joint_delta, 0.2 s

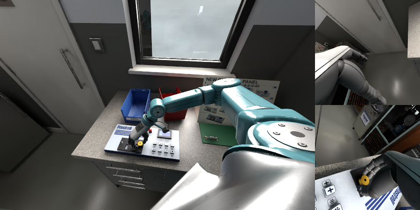R joints 72 56 -93 114 84 -42 -23, 383 -149 56, 0 -1 -100, 23 97 -1, 26, tips 16 26 124, 24 67 126, 6 67 125. L joints 72 65 -31 124 74 -104 45, 419 320 352, 0 0 -100, -100 0 0, 96, tips 15 12 123, 21 -106 124, 4 -106 125. Torso joints 410. Base. Head -37 41. Camera 105 -50 565, 60 -45 -66, -60 -80 0

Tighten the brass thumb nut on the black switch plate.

R503452522407690398171499t501500500i500500500m500500500 L500500500500500500500500
